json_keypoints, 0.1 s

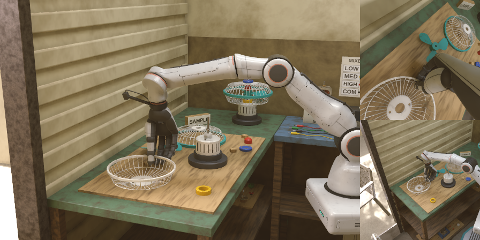R 755 -98 899, 12 47 -87, -22 -85 -48, 0, tips 21 58 178, 30 77 178, 6 75 179, -18 75 173, -39 77 155. Camera 665 1515 1490, -1 -96 -26, -100 1 0
{"arm": {"points": [740.4, -154.3, 1004.4, 757.5, -89.6, 904.3, 753.1, -106.6, 894.6], "thumb": [21.4, 57.6, 177.5], "index": [29.7, 77.3, 178.2], "middle": [5.7, 74.9, 178.9], "ring": [-17.7, 74.7, 172.9], "little": [-38.7, 77.1, 155.4]}}

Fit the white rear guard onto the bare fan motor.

{"arm": {"points": [739.5, -155.3, 1025.4, 756.5, -90.6, 925.3, 752.2, -107.5, 915.6], "thumb": [22.4, 70.6, 173.5], "index": [29.7, 73.3, 176.2], "middle": [5.7, 71.9, 176.9], "ring": [-17.7, 70.7, 172.9], "little": [-38.7, 73.1, 155.4]}}
